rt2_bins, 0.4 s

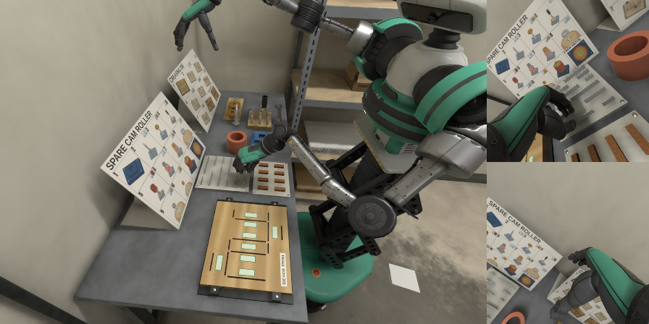R 655 -159 432, -3 1 -100, 100 0 -3, 96, tips 15 -12 123, 21 106 124, 4 106 125, -13 107 122, -28 104 102. L 486 23 60, 8 1 -100, -99 8 -8, 12, tips 15 -33 124, 23 -60 125, 6 -60 125, -10 -40 66, -22 -39 60. Base. Camera 506 624 657, -1 -73 -68, -100 -1 3

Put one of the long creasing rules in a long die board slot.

0 128 128 128 128 128 128 0 128 128 128 128 128 128 128 128 128 128 128 128 128 128 128 129 129 121 128 128 128 223 128 128 128 128 128 128 128 128 128 128 128 128 128 128 128 128 128 128
